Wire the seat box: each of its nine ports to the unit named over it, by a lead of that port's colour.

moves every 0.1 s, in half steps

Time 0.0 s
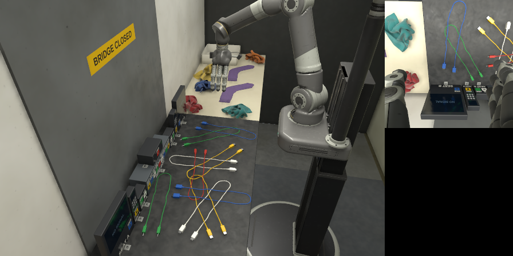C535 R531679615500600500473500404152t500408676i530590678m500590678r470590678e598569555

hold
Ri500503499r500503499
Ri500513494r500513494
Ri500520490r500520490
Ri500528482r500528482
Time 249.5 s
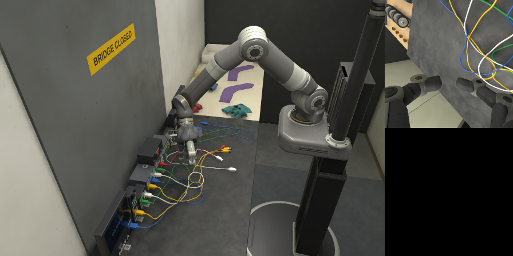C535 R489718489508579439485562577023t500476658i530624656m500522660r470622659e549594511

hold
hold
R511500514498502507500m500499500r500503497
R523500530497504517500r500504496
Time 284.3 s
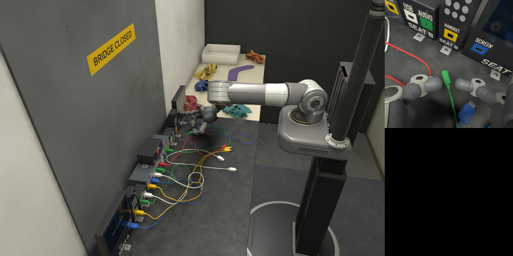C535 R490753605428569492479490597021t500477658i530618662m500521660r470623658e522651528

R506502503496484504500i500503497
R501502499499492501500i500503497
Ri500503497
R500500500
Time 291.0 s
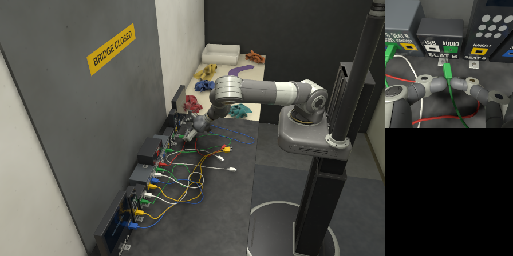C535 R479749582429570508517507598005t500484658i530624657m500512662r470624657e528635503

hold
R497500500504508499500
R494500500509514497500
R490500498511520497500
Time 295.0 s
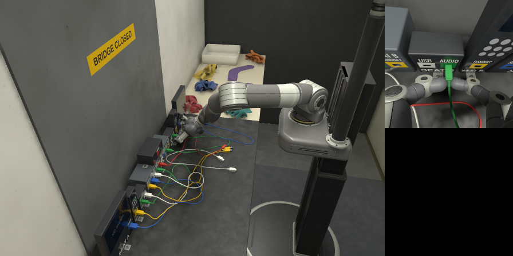C535 R469750584434571525529493595006t500484657i530626656m500513661r470626655e531637493

hold
hold
R493500501t500506497m500490496
R497500500t500501500m500499500
R501500499t500498500m500501500
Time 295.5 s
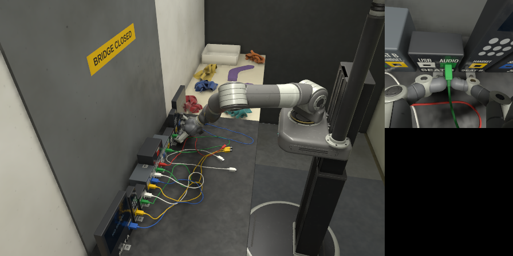C535 R470750584434571525529494595006t500484658i530626656m500513661r470626655e531637493

R503498497t500497500m500503500
R506496497t500495500m500504500
R507492499t500492500m500509499
R509482497t500491500i500499501m500511499r500499501
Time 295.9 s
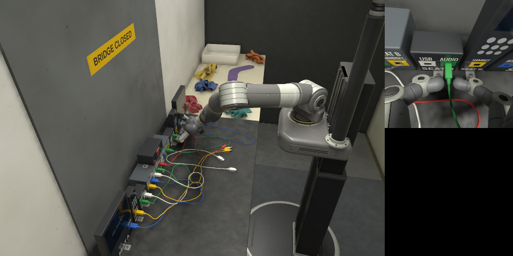C535 R470749584434571525529494595014t500480657i530626656m500517661r470626655e531636493

R513474499m500508499
R531468509500502500500
R550468527501506501500
R566478553503510500500
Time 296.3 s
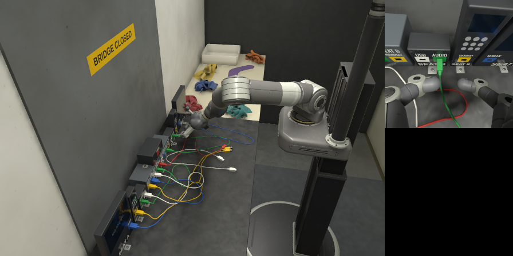C535 R477742586434570527531493595029t500473657i530625657m500525660r470625656e533631492

R581494577503512500500
R584510589501514501500
R580522590501514501500
R567532580504512502500
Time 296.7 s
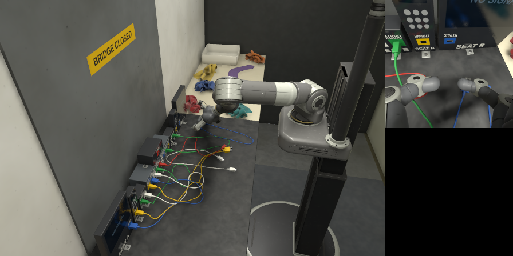C535 R497745607437569536542492590029t500473657i530625657m500525660r470625656e528636503

R553538565504510502500
R534538542501508501500
R519534523501506501500
R508520509
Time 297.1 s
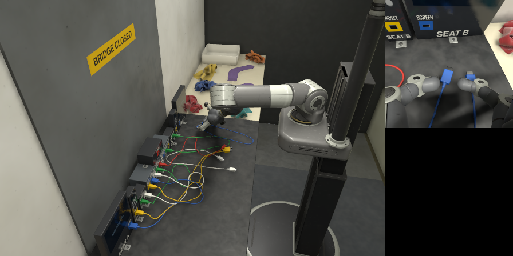C535 R504753615438568540546491588029t500473657i530625657m500525660r470625656e524647511

hold
R500500500
hold
R499500499500502500500
R499500499500510500500
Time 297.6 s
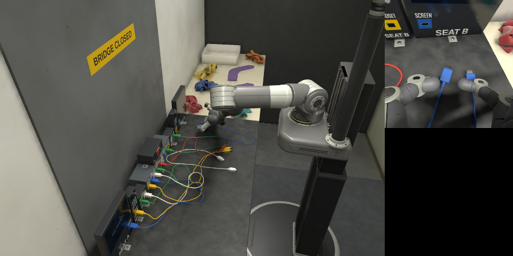C535 R504753615438568540547491588029t500473657i530625657m500525660r470625656e524648511

R496502498500518500500
R494504497501524499500
R493506496501526499500
R494506494500526500500
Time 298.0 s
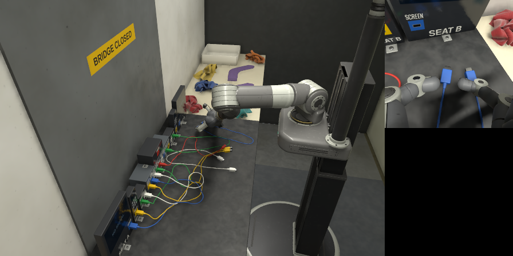C535 R503754615446568550561490579029t500473657i530625657m500525660r470625656e525645505

R496504496500522500500
R499510499501514499500
R499518501
R499518501500500500500
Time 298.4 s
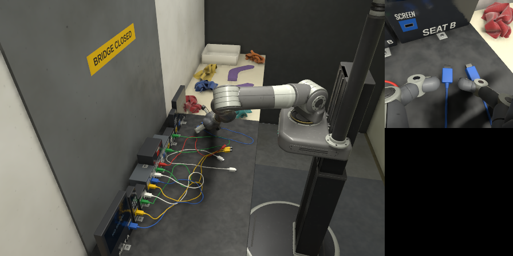C535 R502756615452568556569490571029t500473657i530625657m500525660r470625656e526645502

R500516500
R501514499
R500510500
R500506500r500499501
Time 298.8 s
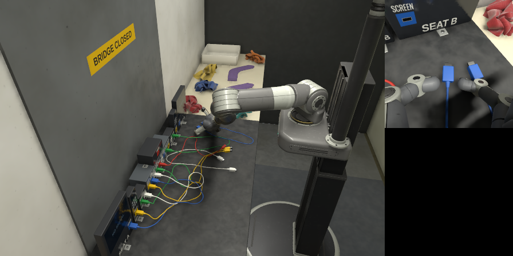C535 R502759615452568556569490572029t500473657i530625657m500525660r470626656e526648502

hold
Rt500500501
Rr500498502
Rt500504501m500496500
R501502501t500505501m500495500r500499501
Rt500504500m500495500
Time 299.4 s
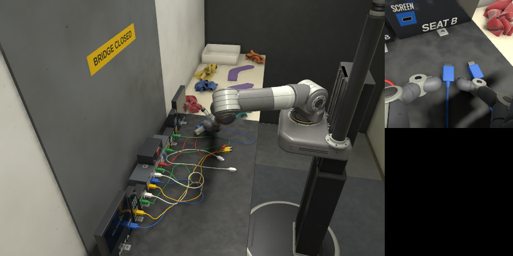C535 R502759615452568556569489572023t500476658i530625657m500522660r470626656e526648501

Rt500504500m500495500
Rm500495500
Rt500503500m500495500
Rt500503500m500495500
Rt500502498i500499501m500495497r500498502
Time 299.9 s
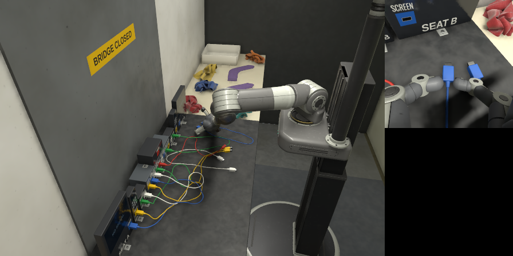C535 R502759615452568556569489572015t500479658i530625657m500517661r470626656e526648501

Ri500496503r500496503
Rt500503498i500495504m500494497
Rt500504498i500495504r500496504
Ri500496504m500494498r500494505
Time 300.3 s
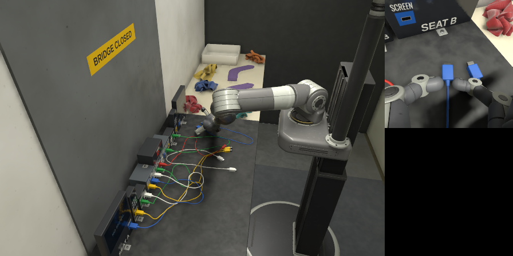C535 R502759615453568556569489572014t500479658i530621660m500516660r470625657e526648501

Rt500505498i500496504m500493497
Ri500496503m500492497r500493506
Rt500506498i500500499m500491496r500493506
Rt500507497i500501499m500490495
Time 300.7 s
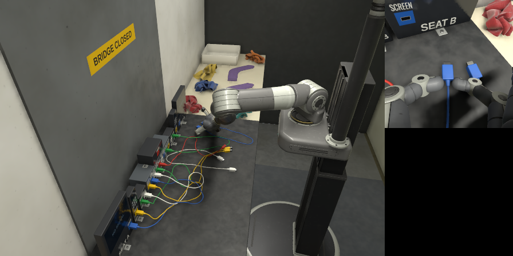C535 R503759615453568556569489571014t500479658i530616664m500516660r470624658e526648501

Ri500498501m500489495r500493506
Rt500508496i500496503m500488494r500492506
hold
Rt500509496i500497502m500487493
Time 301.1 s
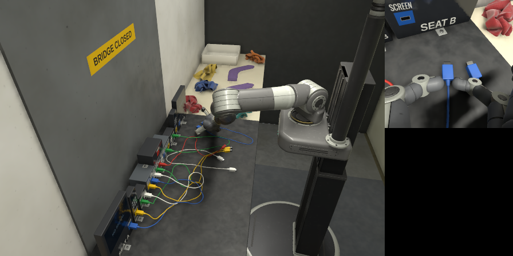C535 R503759615453568557569488571013t500479658i530614665m500516661r470622659e526648501

Rt500509495i500497502m500486492
hold
Rt500510495i500498502m500484491
R497500497
R497490497t500511494i500498502m500483490r500492506
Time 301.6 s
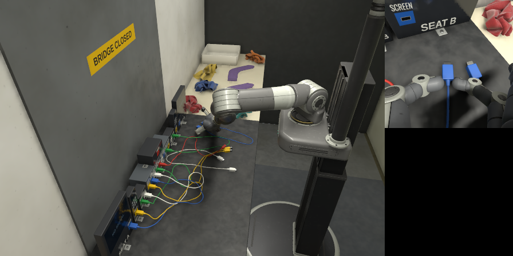C535 R503758615453568556569488571013t500479658i530611668m500516661r470621660e526648501

R499474499
R501452499499496501500t500512493i500499500m500481489r500493505
R501434499497492500500r500494504
R493422496499482499500t500511494i500497502m500482490r500493505
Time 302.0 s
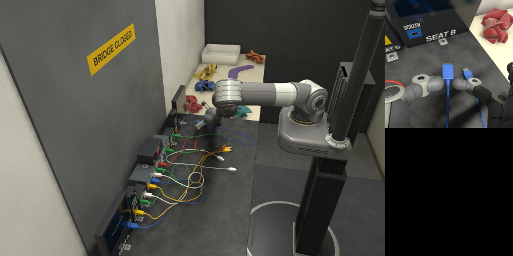C535 R502746614450568553565490575013t500479658i530609668m500516661r470612666e528638502

R480422494499470499500t500512493i500492505m500481489r500492505e516420529
R459462492499460499500t500514492m500479487r500492505e502460542
R442508494501454499500m500478486r500492505e484512551
R439536500503462500500r500494504e478544546
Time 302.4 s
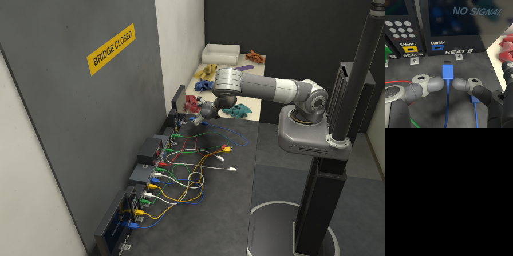C535 R494740612439569539544488589013t500479659i530602673m500516661r470604671e528630509

R449544504501474501500t500515491m500477485r500496503e478554535
R463538505500486503500m500476485r500499501
R476528504t500516490i500500499m500476484r500501499
R489514503m500475484r500501499
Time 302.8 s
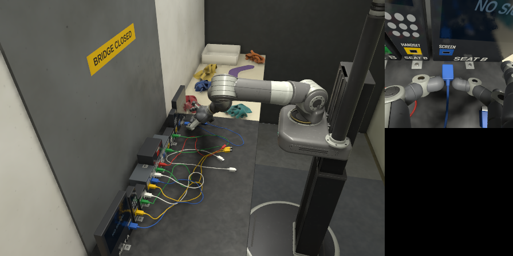C535 R485749613434568531532488594013t500479659i530601673m500516661r470601674e524639515

Rt500517490i500499500m500474483r500499500
Rt500514492i500494503m500479487r500494503
Rt500511494i500493504m500483490r500493503
hold
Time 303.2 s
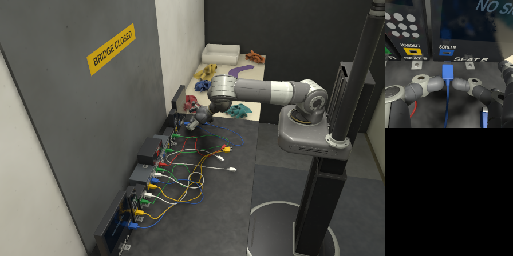C535 R485749613434568531532488594013t500479659i530596676m500516661r470596676e524639515

Ri500509495r500509495
Ri500519489r500519489
Ri500519488r500519489
Ri500518487r500519487
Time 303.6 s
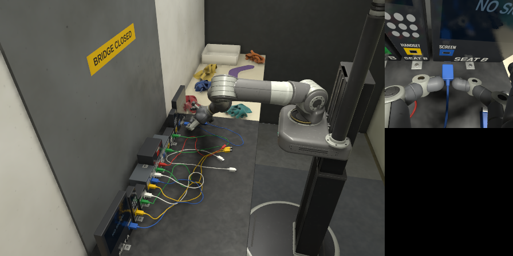C535 R485749613434568531532488594013t500479659i530613666m500516661r470613666e524640515

Ri500515488r500514490
Ri500510492r500511491
Ri500506495
Ri500503498
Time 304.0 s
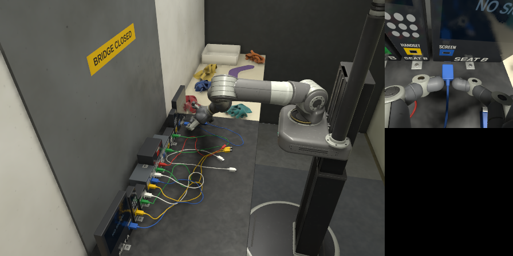C535 R485749613434568531532488594013t500479659i530625656m500516661r470623659e524640515

hold
hold
R490502504494494506500
R481504509488490511500
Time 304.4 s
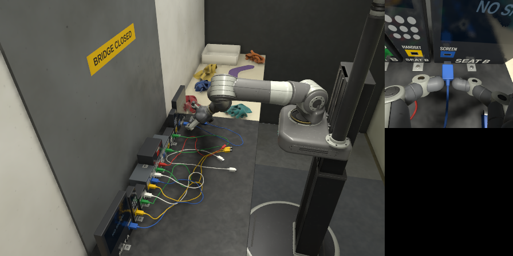C535 R483749613431567528530492595013t500479659i530626655m500516661r470622659e524640517

R480504511491494508500
R484502507
R490500498499498501500
R494500500
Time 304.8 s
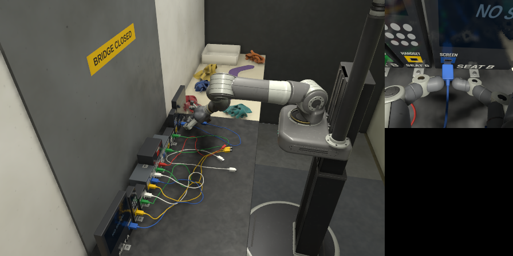C535 R480749614429566524528495596013t500479659i530626655m500516661r470622659e523641522

hold
hold
hold
hold
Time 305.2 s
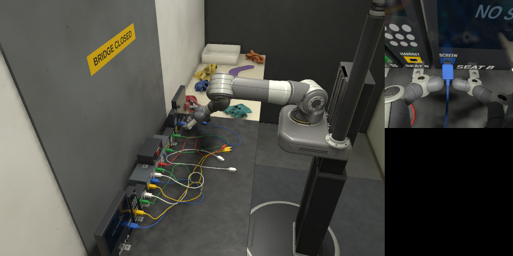C535 R480749614429566524528496596013t500479659i530626655m500516661r470622659e523641522

hold
hold
R499500501
R496500501
R496500501
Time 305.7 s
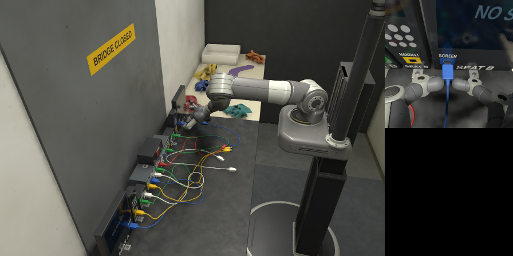C535 R480750615429566524528496596013t500479659i530626655m500516661r470622659e523641522

R494498500
R493500501
R491500503
hold
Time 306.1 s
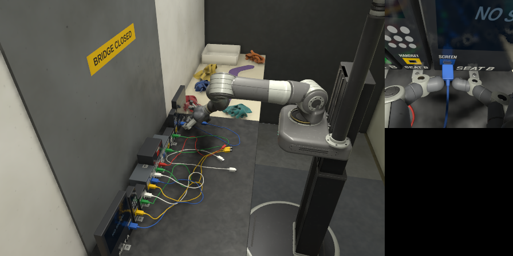C535 R479749615429566524528496596013t500479659i530626655m500516661r470622659e523641522

hold
R491500503r500505496
R489500503
R486500502
R482500504
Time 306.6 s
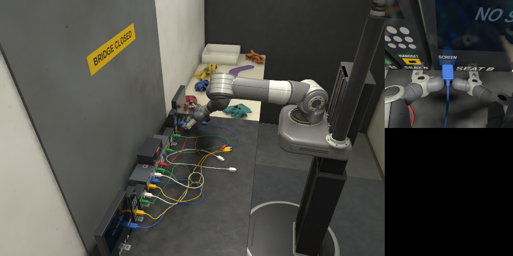C535 R479749615429566524528496596013t500479658i530626655m500516661r470626656e523641523

R480500505
R479500506
R477502508
R477504505
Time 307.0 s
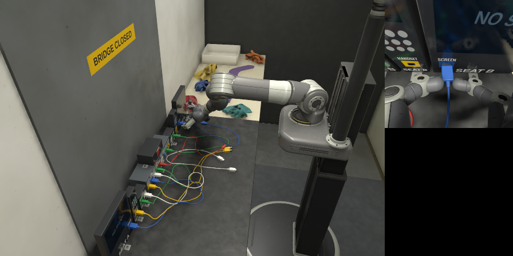C535 R478749616429566524528495596014t500479658i530626655m500516659r470627655e523641523

R479504504
hold
R484502504
hold
Rt500509496m500487494
R489502500t500503499m500495498
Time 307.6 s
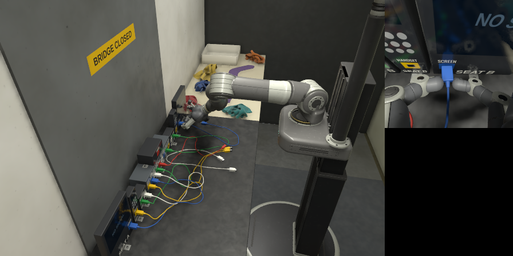C535 R477749616429566524528495596014t500479658i530626655m500516659r470627655e523641523

R494502497t500499500m500501500
R500502497t500498500m500502500
R504500496t500496500m500503500
R506496497t500495500m500504500
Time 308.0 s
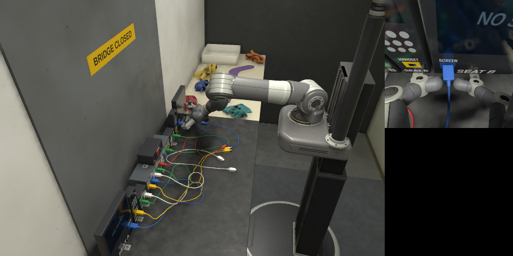C535 R477749615429566524528496596019t500476658i530626655m500518659r470627655e523641523

R507492499t500494500i500499501m500507501r500499501
R510484499t500496500m500507501
R513476499
R525468501501502499500i500499501r500499501
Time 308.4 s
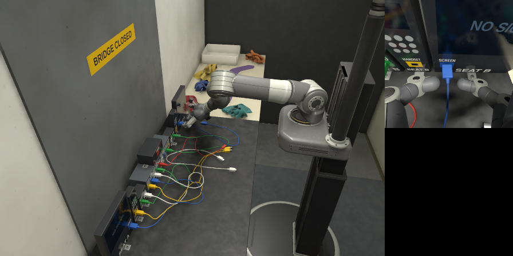C535 R480745615429566524528495596030t500472658i530625656m500525660r470626656e524638522

R542468507500504497500
R565478519502508496500
R581492531503510497500
R587510533503510497500
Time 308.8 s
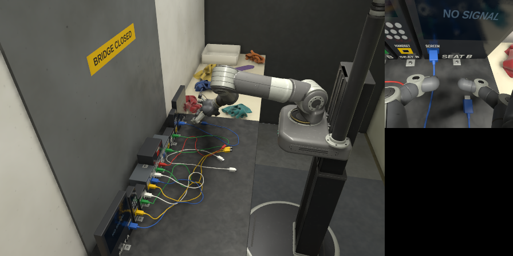C535 R496741620432567530534493594031t500472658i530625657m500525660r470625656e525633523

R584524536502510496500
R570536533502508496500t500501500
R552540525503508497500
R531538515
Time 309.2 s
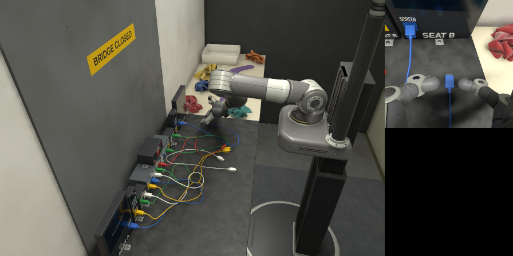C535 R510749626436568535540491591030t500472658i530625657m500526660r470625656e523641530

R517532506501504499500
R507518504
hold
R499500499
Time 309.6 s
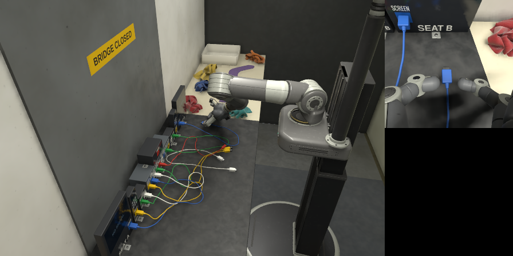C535 R511753627436568536541490591030t500472658i530625657m500526660r470625657e522645531

R499500499
hold
hold
R500512503499492501500
R498522507499484501500e498540532
